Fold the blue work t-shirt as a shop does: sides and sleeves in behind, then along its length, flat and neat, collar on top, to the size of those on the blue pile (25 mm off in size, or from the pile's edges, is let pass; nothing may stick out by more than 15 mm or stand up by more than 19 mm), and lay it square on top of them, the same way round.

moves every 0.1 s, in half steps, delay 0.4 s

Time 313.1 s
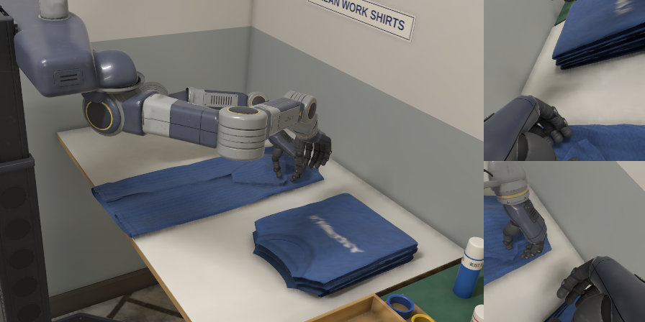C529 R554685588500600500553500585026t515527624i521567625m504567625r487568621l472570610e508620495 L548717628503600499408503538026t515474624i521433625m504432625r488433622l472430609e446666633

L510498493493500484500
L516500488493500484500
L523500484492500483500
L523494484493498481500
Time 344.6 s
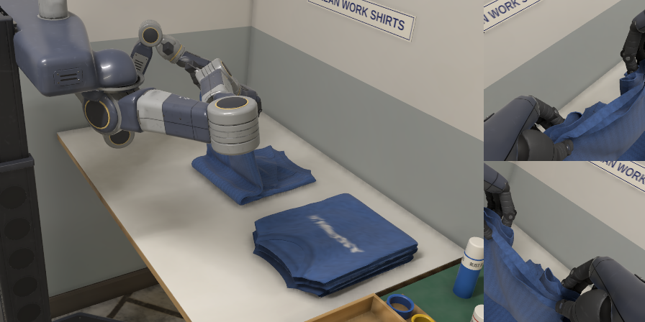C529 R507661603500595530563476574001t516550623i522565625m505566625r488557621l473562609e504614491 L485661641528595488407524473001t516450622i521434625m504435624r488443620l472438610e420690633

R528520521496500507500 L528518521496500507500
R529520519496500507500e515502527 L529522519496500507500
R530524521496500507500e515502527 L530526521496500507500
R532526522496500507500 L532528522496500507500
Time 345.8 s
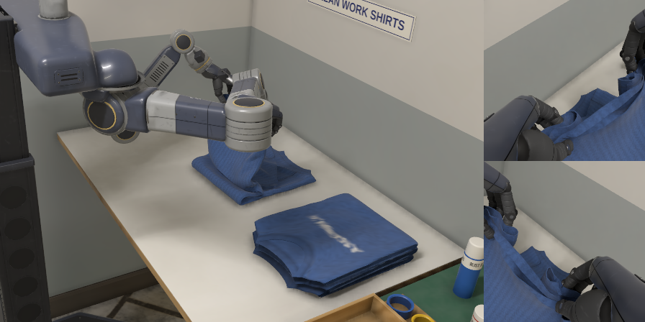C529 R522675614486597521565493576001t516550623i522565625m505566625r488557621l473562609e511620504 L501675651513597479404506472001t516450622i521435625m504435624r488443620l472438610e424687636

R517524512497500503500 L514524512497500506500
R511520509497500503500 L511520509497500503500
R506512503 L505510506
R500502500
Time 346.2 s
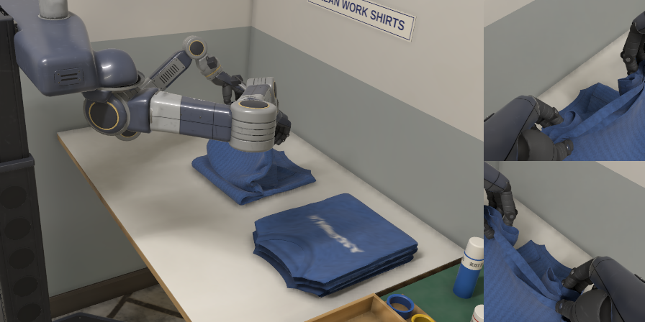C529 R528683618480596517565500576001t516550623i522565625m505566625r488557621l473562609e514623510 L507683655508597475404500471001t516450622i521435625m504435624r488443620l472438610e425685638

L497500500
hold
hold
hold
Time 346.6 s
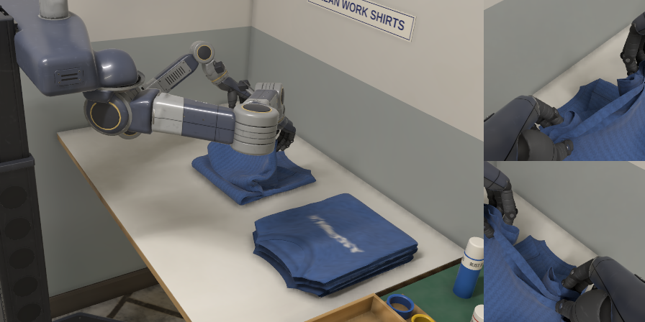C529 R531687619478596515565503576001t516550623i522565625m505566625r488557621l473562609e515626514 L510687657505596473404497472001t516450622i521435625m504435624r488443620l472438610e426684638

hold
R494484497501500499500 L493484496501498499500
R489470494503500497500 L487470493502498496500
R483460491503500494500e496474487 L482460490503500494500
R481458488504500493500 L478458488503500494500
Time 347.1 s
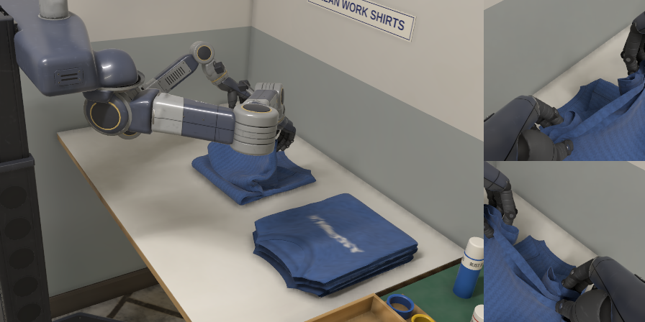C529 R531687619478596515565503576001t516550623i522565625m505566625r488557621l473562609e515626514 L510687657505596473404497471001t516450622i521435625m504435624r488443620l472438610e426684638

R478454488504500493500 L475456485504500493500
R476452487504500493500 L472454485504500493500
R472450485504500493500 L471450484504502493500
R469448482506500492500e487468474 L469448482506502492500
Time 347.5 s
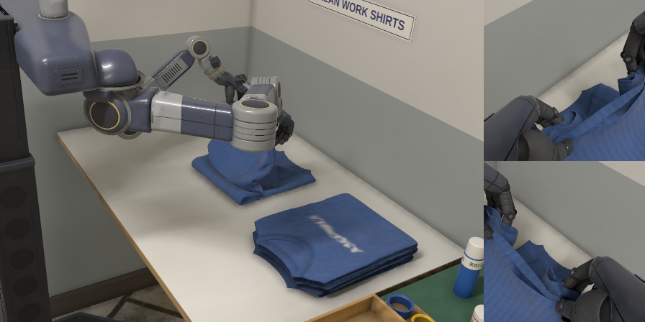C529 R529681618481597517565499576001t516550623i522565625m505566625r488557621l473562609e514623511 L507681655508597475404501471001t516450622i521435625m504435624r488443620l472438610e426684638

R467446479506500492500 L467446479506500492500
R464446479506500492500e487490471 L462446478506500492500
R460446478505500490500e488504470 L460444475506500492500
R458446476505500490500e487500471 L457444475505500490500
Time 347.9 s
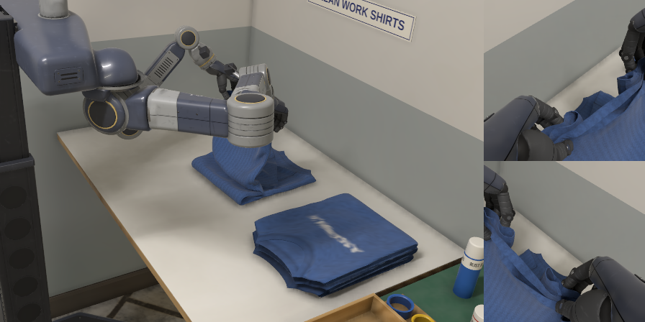C529 R524670615486597521565493575001t516550623i522565625m505566625r488557621l473562609e512618506 L502671652514597479404507471001t516450622i521435625m504435624r488443620l472438610e426684638

R456450473506498492500e487512474 L457448475505500490500
R453456473506498492500e487512471 L456454473506500492500
R453468473504500493500e487504474 L454466472504502493500
R454478472504500493500e485496475 L453476473504502493500e497500506
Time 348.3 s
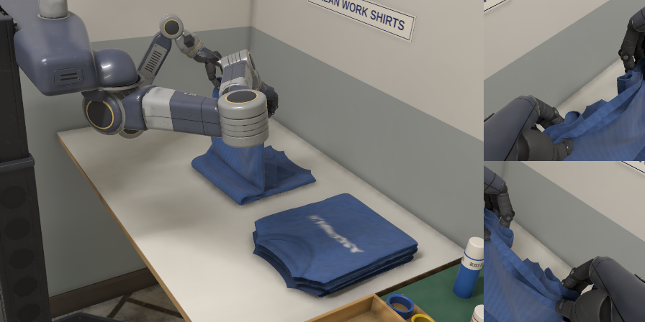C529 R517659610494596526565484575001t516550623i522565625m505566625r488557621l473562609e509614499 L494659647521597484405515471001t516450622i521435625m504435624r488443620l472438610e428683638

R454486472503500494500 L453484473503500494500e476498550
R453490473 L453490473e462492585
R455494476500500497500 L454496475501500499500e461484587
R458496476 L457496477e465480574
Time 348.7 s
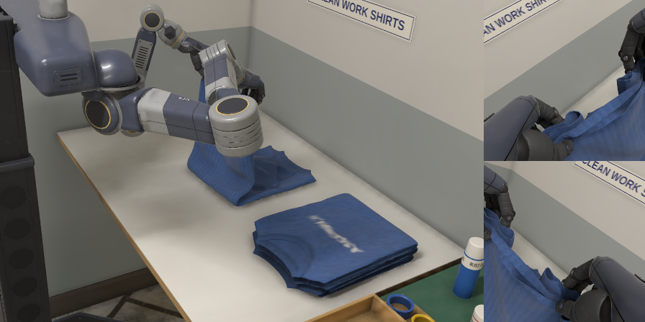C529 R507650604499595530563477574001t516550623i522565625m505566625r488557621l473562609e505615492 L485650641527595487407523473001t516450622i521434626m504435624r488443620l472438610e430682638

R462496478501500499500 L462498478e471480560
R467498479 L467498479499500499500e477482546
R481500488 L479498487e488490525
R492500497 L492498497500502500500
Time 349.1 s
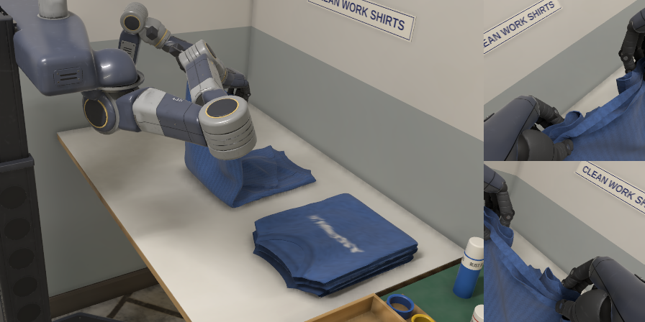C529 R498648598503595531563474574001t516550623i522565625m505566625r488557621l473562609e502614487 L476648635530595490407526473000t516450622i521434626m504435624r488443620l472438610e423680651

hold
hold
hold
hold
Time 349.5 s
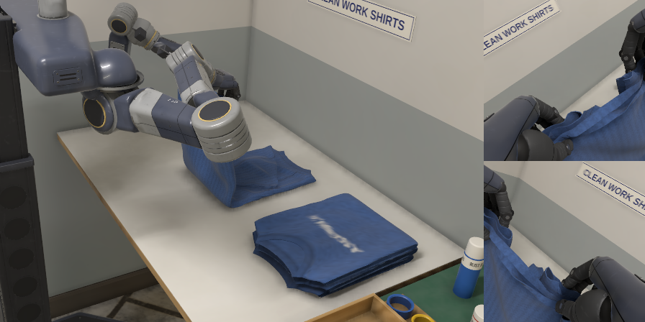C529 R493648595503595532563473573001t516550623i522565625m505566625r488557621l473562609e499614484 L471648631531595490408527473000t516450622i521434626m504435624r488443620l472438610e418676661

hold
hold
hold
hold
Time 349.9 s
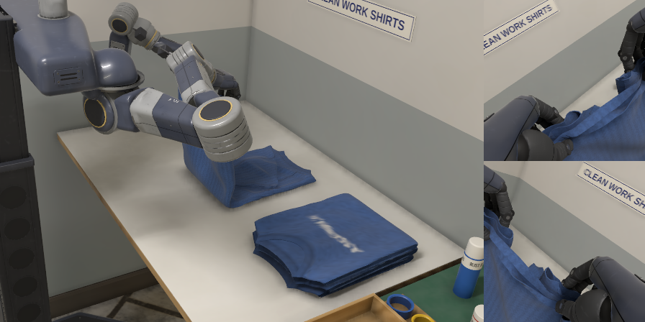C529 R493648595503595532563474573001t516550623i522565625m505566625r488557621l473562609e499613484 L471648631530595490407527473000t516450622i521434626m504435624r488443620l472438610e418676661

R497498500
hold
hold
hold
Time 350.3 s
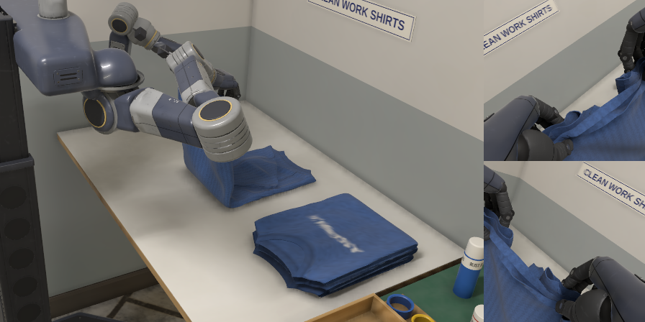C529 R493648595503595532563474573001t516550623i522565625m505566626r488557621l473562609e499613484 L471648631530595490407527473000t516450622i521434626m504435624r488443620l472438610e418676661

hold
hold
R507502504 L507502504e494500505
R517506512 L517508512499500501500e486500511
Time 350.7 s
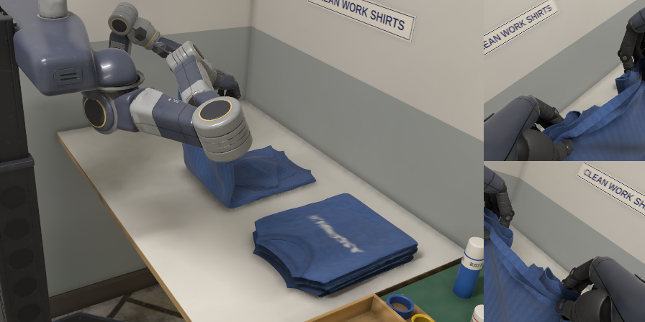C529 R493648595503595532563474573001t516550623i522565625m505567626r488557621l473562609e499613484 L471648631530595490407527473000t516450622i521434626m504435624r488443620l472438610e418676661

R524510516499500501500 L524512516498500504500e480498516
R525512518497500503500 L526512519498500504500e477494522
R526516519497500503500 L526514519497500503500e475496520
R529518519498500504500 L528516521497498503500e483502511
R532520519498500504500 L530520521497500503500e489508500
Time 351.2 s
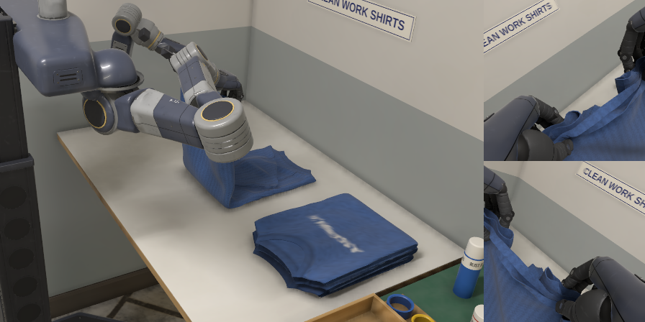C529 R496649597502595532563474573001t516550623i522565625m505567626r488557621l473562609e500614485 L473649633529595489407526473000t516450622i521434626m504435624r488443620l472438610e417676662

R532522519496500504500 L532522519497500503500e490510495
R532524522496500504500 L532526522496500504500
R532528522497500506500 L532528522497500506500
R532532522497500506500 L532532522497500506500
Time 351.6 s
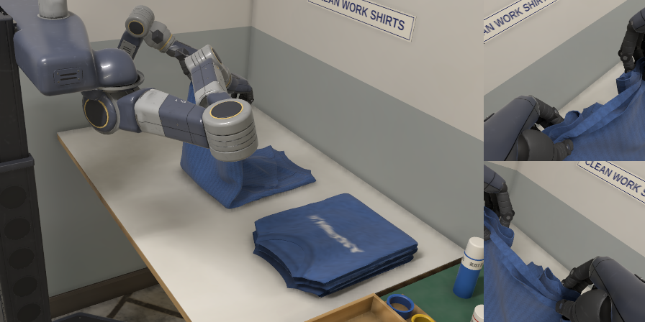C529 R502653601499596530563478574001t516550623i522565625m505567626r488557621l473562609e503616488 L480653638526596487406522473000t516450622i521434626m504435624r488443620l472438610e412675666

R532534519498500504500 L533534521498500504500
R532536519498500504500 L530536521496498504500
R532536519497500506500e512510524 L530536521496498504500
R532534522494500505500e515508527 L530536521497500506500
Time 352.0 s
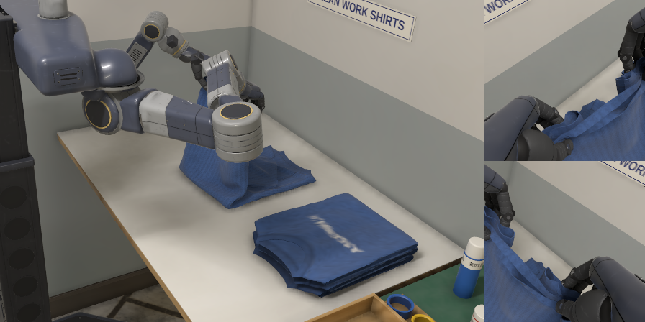C529 R510659606495596527564483575001t515550623i522565625m505567626r488557621l473562609e506619493 L488659642522596485405517472000t516450622i521435626m504435624r488443620l472438610e411677665

R532534522494500505500e515512530 L532536522496500507500
R530534521496500507500 L530534521496500507500e507500487
R529534519496502507500 L529534519496500507500
R528534518496502507500 L528534518496500507500
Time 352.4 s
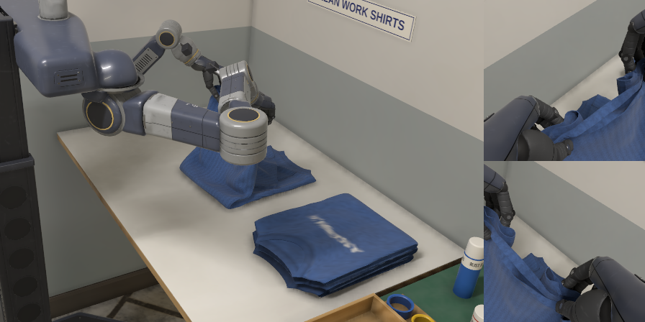C529 R517668610491597524564487575001t515550623i522565625m505566625r488557621l473562609e509623498 L495668647518597482405513471000t516450622i521435626m504435624r488443620l472438610e410680663

R528532518496500507500 L526532519497500506500
R526530516497500506500 L525530518497500506500
R524528516497500506500 L525528515496500504500
R521526513497500506500 L522526515496498504500
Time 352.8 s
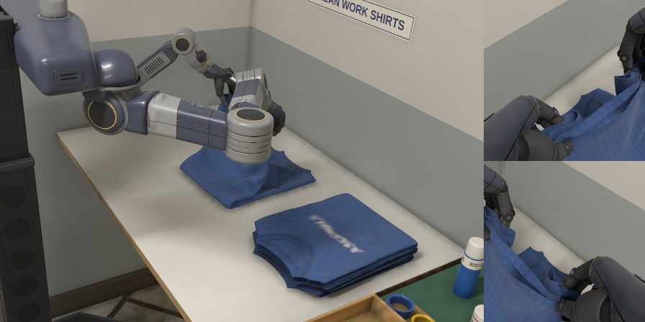C529 R524676615486597520565494576001t515550623i522565625m505566625r488557621l473562609e512626505 L502676652512597478404506471000t516450622i521435625m504435624r488443620l472438610e412680662

R519524512496500504500 L519524515497498506500
R517522512497500503500 L517520512498500504500
R514518509497500503500e504506519 L514516509497500503500
R505508506e502500511 L505510506499500501500
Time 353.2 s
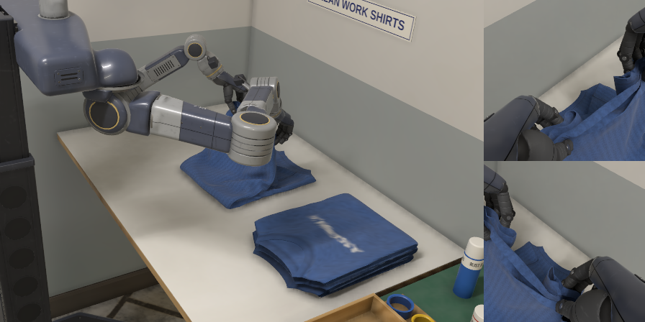C529 R530682619480597517565499576001t515550623i522565625m505566625r488557621l473562609e514630511 L508683655508596475404501471000t516450622i521435625m504435624r488443620l472438610e414678662

R501500501e501500507
Re500504503
hold
hold
